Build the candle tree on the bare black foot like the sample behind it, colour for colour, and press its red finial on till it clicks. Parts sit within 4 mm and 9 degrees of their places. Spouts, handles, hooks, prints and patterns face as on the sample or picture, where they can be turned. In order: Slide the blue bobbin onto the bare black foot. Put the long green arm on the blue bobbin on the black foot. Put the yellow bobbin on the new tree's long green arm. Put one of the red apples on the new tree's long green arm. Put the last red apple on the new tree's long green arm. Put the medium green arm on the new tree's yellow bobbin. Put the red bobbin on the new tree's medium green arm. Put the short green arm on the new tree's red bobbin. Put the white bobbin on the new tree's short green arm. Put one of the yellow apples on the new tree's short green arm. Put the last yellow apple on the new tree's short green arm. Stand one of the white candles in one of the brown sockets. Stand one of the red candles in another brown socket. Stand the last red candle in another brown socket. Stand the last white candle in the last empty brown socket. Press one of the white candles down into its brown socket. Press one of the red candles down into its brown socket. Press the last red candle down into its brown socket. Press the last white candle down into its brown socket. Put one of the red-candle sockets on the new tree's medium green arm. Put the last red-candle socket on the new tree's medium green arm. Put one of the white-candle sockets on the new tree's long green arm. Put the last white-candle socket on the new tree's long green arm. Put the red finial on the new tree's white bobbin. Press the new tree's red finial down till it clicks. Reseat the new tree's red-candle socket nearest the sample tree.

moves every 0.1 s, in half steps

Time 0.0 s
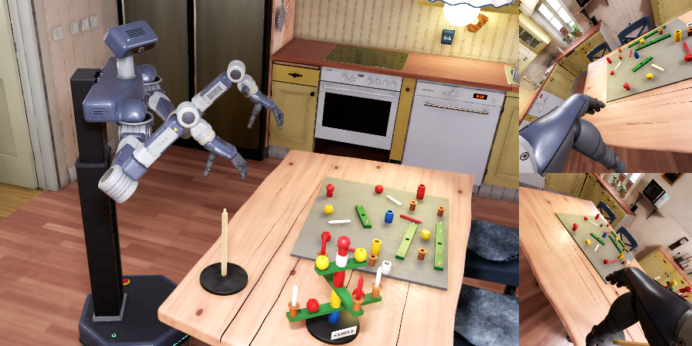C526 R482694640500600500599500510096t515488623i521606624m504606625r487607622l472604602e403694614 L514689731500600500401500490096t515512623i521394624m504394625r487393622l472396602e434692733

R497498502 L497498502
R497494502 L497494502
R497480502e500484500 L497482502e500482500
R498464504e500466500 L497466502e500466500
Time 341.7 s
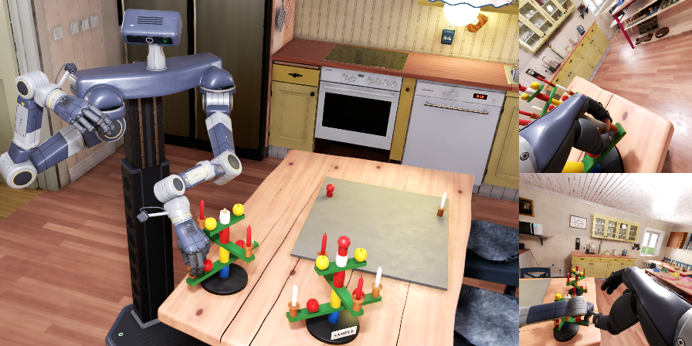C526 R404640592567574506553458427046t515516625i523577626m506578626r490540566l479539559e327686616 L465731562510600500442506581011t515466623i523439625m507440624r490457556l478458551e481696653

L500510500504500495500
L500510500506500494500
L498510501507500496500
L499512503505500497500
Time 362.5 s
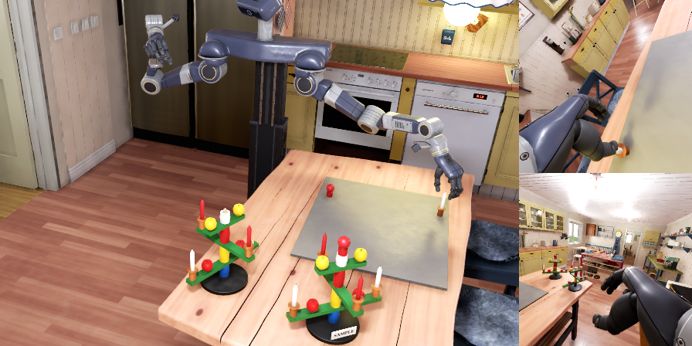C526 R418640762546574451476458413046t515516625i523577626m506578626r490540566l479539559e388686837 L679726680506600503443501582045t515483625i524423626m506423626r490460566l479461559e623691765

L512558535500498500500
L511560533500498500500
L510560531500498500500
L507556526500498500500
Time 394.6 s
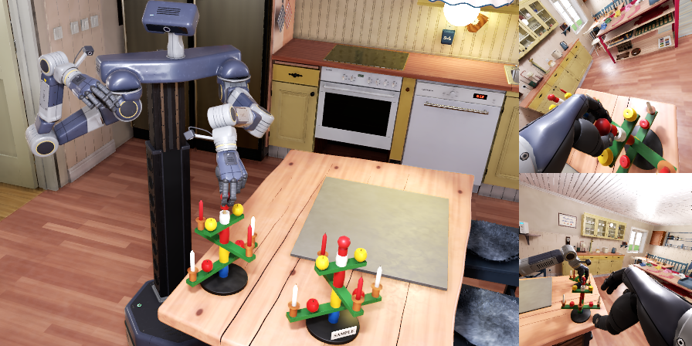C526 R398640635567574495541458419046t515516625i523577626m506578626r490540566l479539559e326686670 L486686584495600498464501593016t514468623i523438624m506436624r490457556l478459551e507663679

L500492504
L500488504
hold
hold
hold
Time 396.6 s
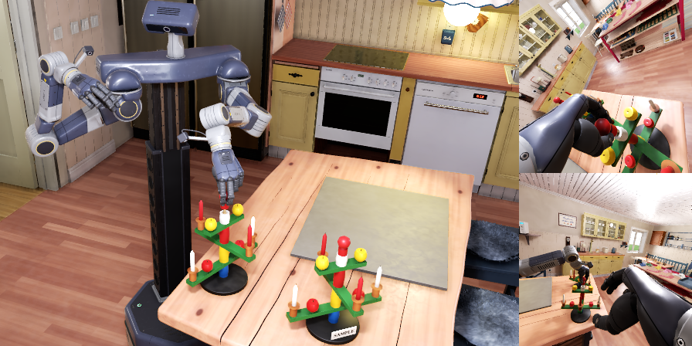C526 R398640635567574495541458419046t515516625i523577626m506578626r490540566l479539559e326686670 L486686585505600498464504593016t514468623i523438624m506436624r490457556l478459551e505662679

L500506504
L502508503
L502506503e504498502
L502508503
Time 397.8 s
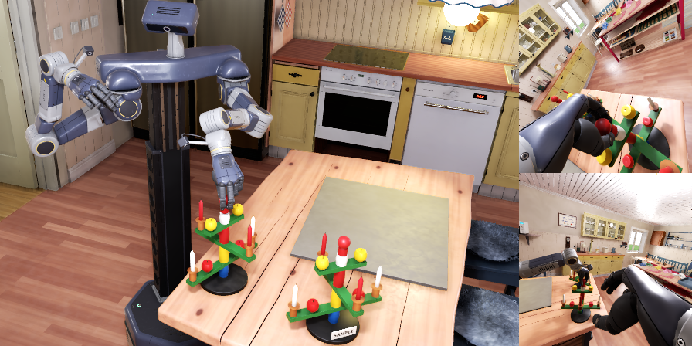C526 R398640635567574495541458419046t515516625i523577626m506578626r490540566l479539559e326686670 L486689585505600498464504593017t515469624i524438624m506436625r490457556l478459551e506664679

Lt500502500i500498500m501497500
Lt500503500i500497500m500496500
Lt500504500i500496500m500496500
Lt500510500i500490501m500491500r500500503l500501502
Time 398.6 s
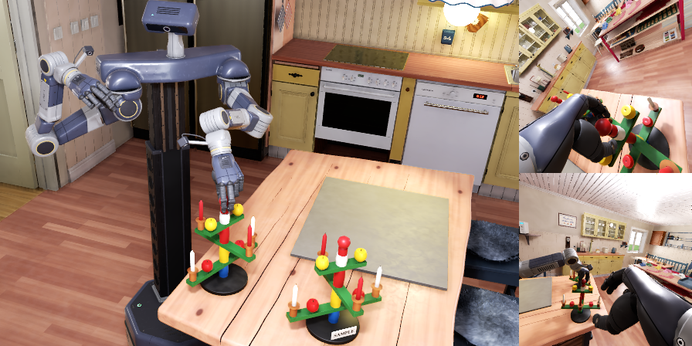C526 R398640635567574495541458419046t515516625i523577626m506578626r490540566l479539559e326686670 L486689585505600498464504593042t514482624i524425625m507424625r490459562l478460556e506664679

Lt501501501i500499500r500500502
Lr500500502
Ll501500502
Lr500500502
hold
Lr500501501l500500501
L502496503l500501501
L502482503
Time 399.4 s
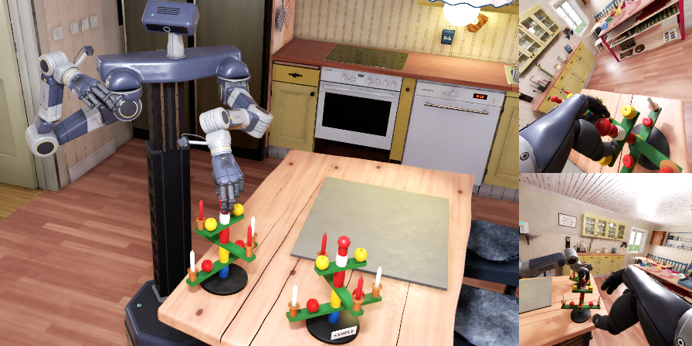C526 R398640635567574495541458419046t515516625i523577626m506578626r490540566l479539559e326686670 L486689585505600498464504593044t515483625i524424625m507424625r490459566l479461559e506664679

L500464504
L500452504
L500450504
L500456504
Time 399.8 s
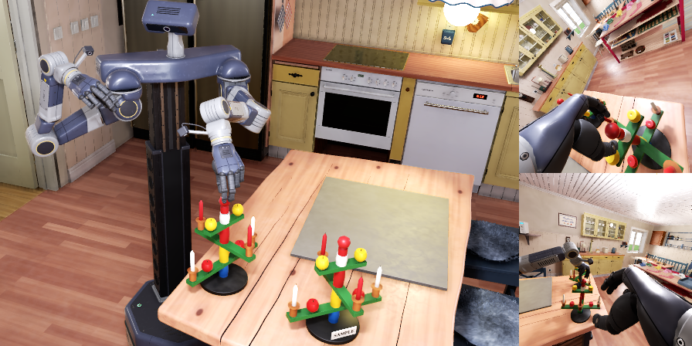C526 R398640635567574495541458419046t515516625i523577626m506578626r490540566l479539559e326686670 L486680585505600498464504593044t515483625i524424625m507424625r490460566l478461560e503658679

L500466504
L502482503
hold
L500498504
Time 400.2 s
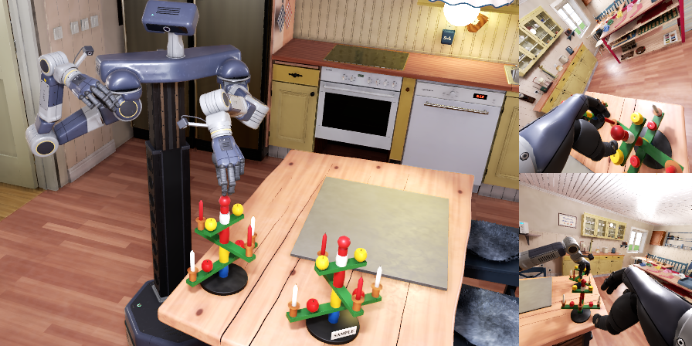C526 R398640635567574495541458419046t515516625i523577626m506578626r490540566l479539559e326686670 L486676585505600498464504593044t515483625i524424625m507424625r490460566l478461560e502655678

hold
hold
Lt515493500i501489500m500495501r500500501
Lt540474493i502469496m500479503r500500517l500501504
Lt551452478i503446481m499455498r496473548l497492529
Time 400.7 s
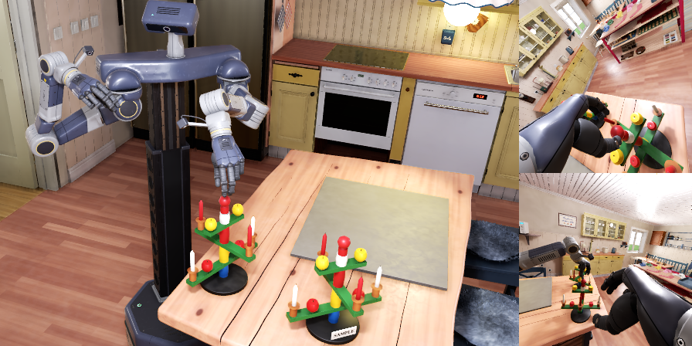C526 R398640635567574495541458419046t515516625i523577626m506578626r490540566l479539559e326686670 L485675585505600498464504593046t533475625i525411625m507416627r490461570l479462561e502655678

Lt536438461i502451477m498440485r493422546l487457544
Lt501437455i500472483m498452480r493403515l480422523
Lt486458468i499490492r496425483l484427496
Lt488480485i500492492m499490491r499467480l493460483
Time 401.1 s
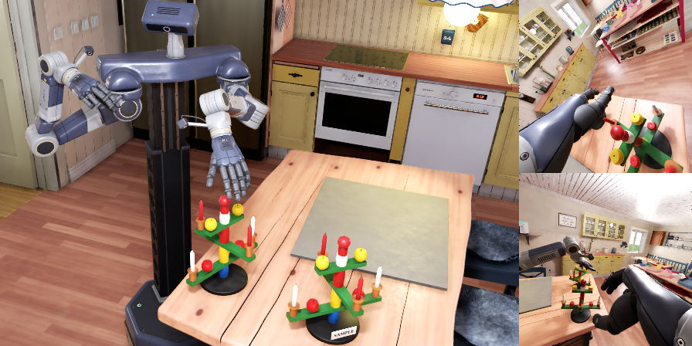C526 R398640635567574495541458419046t515516625i523577626m506578626r490540566l479539559e326686670 L485676585505600498464504593028t563402577i526363604m505354610r483367608l460391597e502655678

Lt493493495m500492492r500489490l501491493
L502500503t497498500m500494494r500496496l501495495
L502510499493502497500
L502520492485502495500t500501501
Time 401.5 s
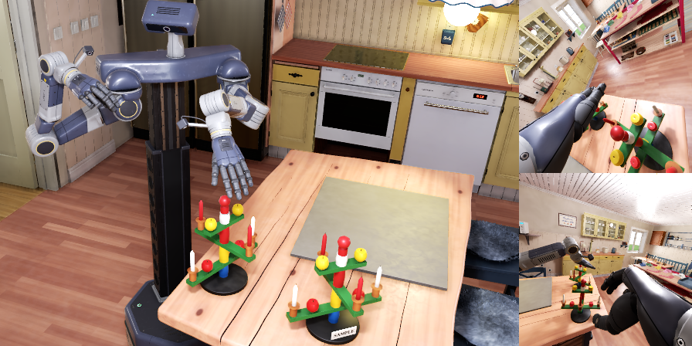C526 R398640635567574495541458419046t515516625i523577626m506578626r490540566l479539559e326686670 L485677584506600496465506593029t556396574i527357597m505347602r482356598l460378586e503656679

L502530485478500495500
L502540480474500492500t500500501
L503546477471500492500e524544509
L502548476469500491500e524544513
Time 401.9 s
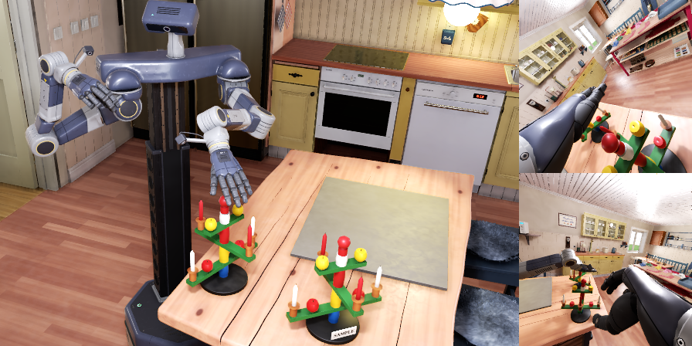C526 R398640635567574495541458419046t515516625i523577626m506578626r490540566l479539559e326686670 L486685578511597477466525591030t557396574i527356597m505347602r482355598l460377585e509666680

L503544477470500493500t498499500
L500540481474502492500t496498500
L501530486480502494500
L502520492486500497500t498500500
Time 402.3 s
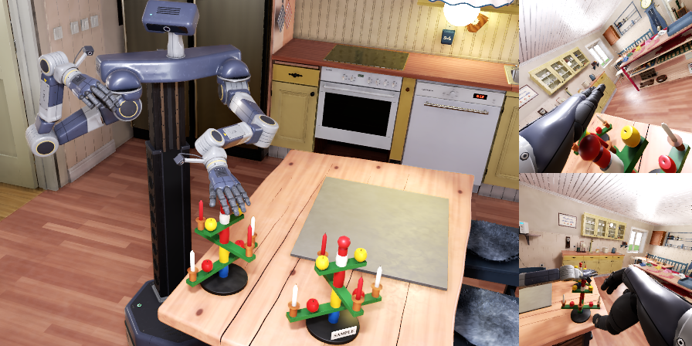C526 R398640635567574495541458419046t515516625i523577626m506578626r490540566l479539559e326686670 L486694572516590459468544584029t554395574i527356597m505347602r482355598l460377585e512674682

L501508497t502501500
L501502502497500499500
hold
hold
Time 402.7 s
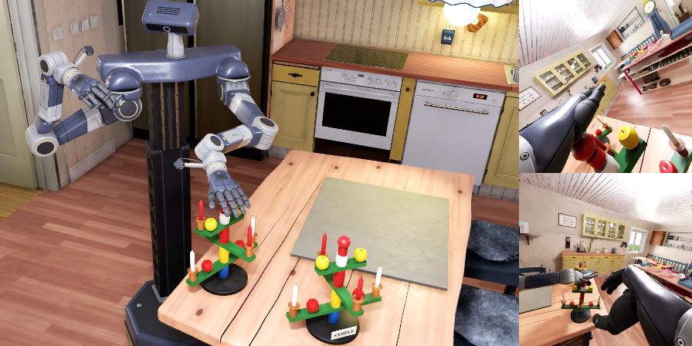C526 R398640635567574495541458419046t515516625i523577626m506578626r490540566l479539559e326686670 L486695572517588456469547582030t555396574i527356597m505347602r482355598l460377585e512676683

L500516504
L498532504
L498532504
L499522503
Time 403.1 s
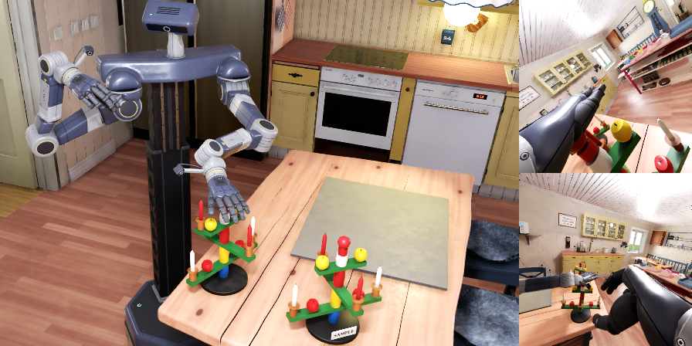C526 R398640635567574495541458419046t515516625i523577626m506578626r490540566l479539559e326686670 L486700572517588456469547582030t555396574i527356597m505347602r482355597l460377585e511679683

L500518504
L500516504
L502524503
L502534503
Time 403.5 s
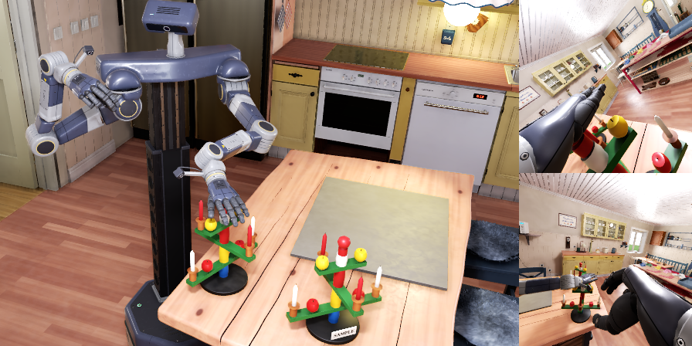C526 R398640635567574495541458419046t515516625i523577626m506578626r490540566l479539559e326686670 L486702572517588456469547583030t555396574i527356597m505347602r482355597l460377585e511680683

L504544502
L504554502e501520506
L503560501
L504568500
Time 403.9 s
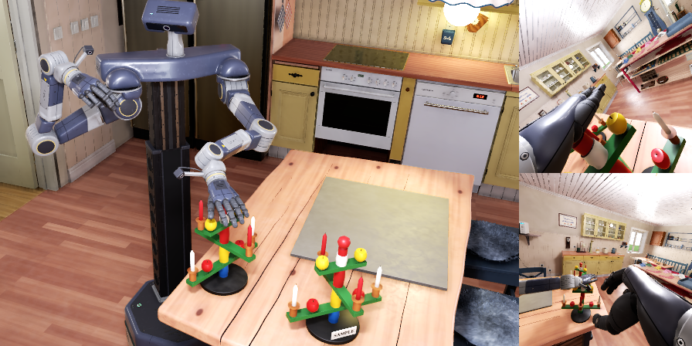C526 R397640636567574495541457420046t515516625i523577626m506578626r490540566l479539559e326686670 L486703573517589458470546584030t555396574i527356597m505347602r482355597l460377585e511679683

L506570499
hold
hold
R505502492 L505504492500500500500
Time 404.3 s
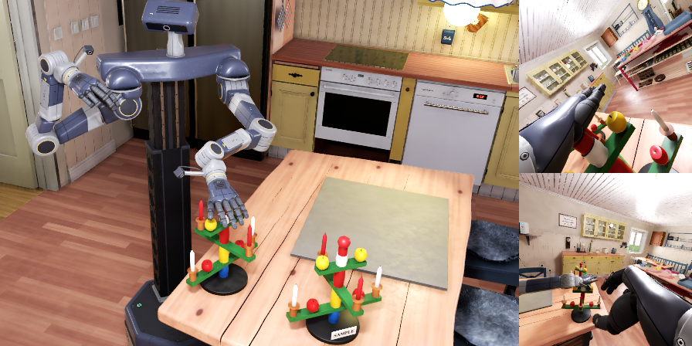C526 R397640636567574495541457420046t515516625i523577626m506578626r490540566l479539559e326686670 L486703573517590460471544585030t555396574i527356597m505347602r482355597l460377585e511679683

hold
R503500493
hold
hold
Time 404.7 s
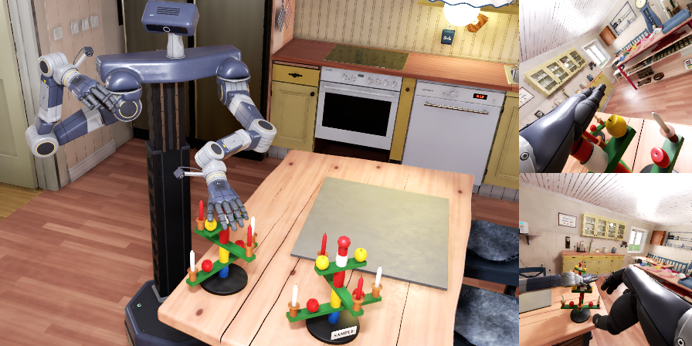C526 R398640634567574496541458419046t515516625i523577626m506578626r490540566l479539559e326686670 L486703571517591461471542586030t555396574i527356597m505347602r482355597l460377585e510678682

L501504506
L502504503
L501502502
L502496503
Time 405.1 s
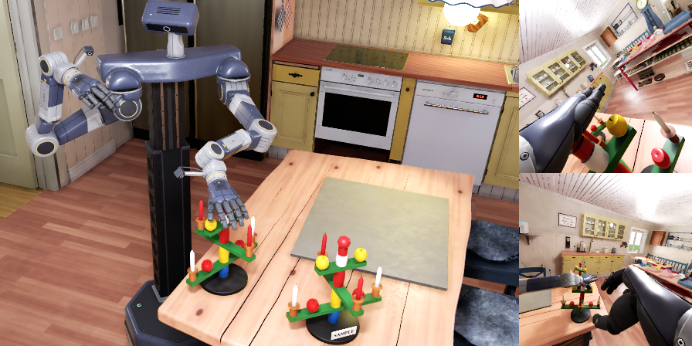C526 R398640635567574495541458419046t515516625i523577626m506578626r490540566l479539559e326686670 L486703572517590460471543586030t555396574i527356597m505347602r482355597l460377585e510678683

L500476504
L499454510
L494434520
L490426530e512468500
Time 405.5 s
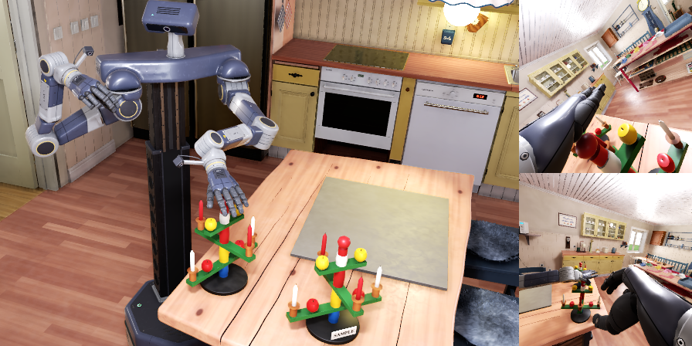C526 R398640634567574495541458419046t515516625i523577626m506578626r490540566l479539559e326686670 L485692574517590459471544585030t555396574i527356597m505347602r482355597l460377585e512675683

L489424535e511464498
L489432532e509466499
L491446524e504474500
L496464516e499486498
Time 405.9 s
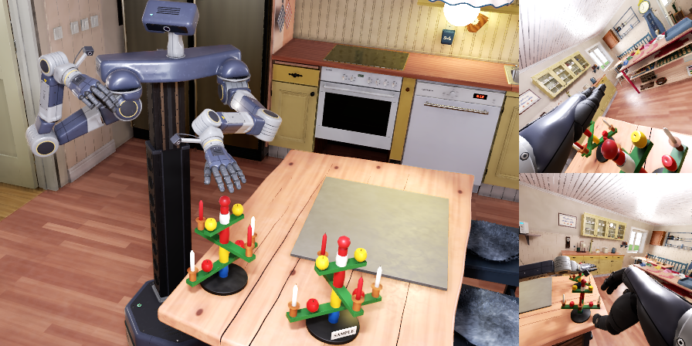C526 R398640635567574495541458419046t515516625i523577626m506578626r490540566l479539559e326686670 L483679580517590459471544585030t555396574i527356597m505347602r482355597l460377585e514668683

L499482510
hold
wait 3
Lt501500501i500501501
Lt514512507i500507507m500504503r500503504
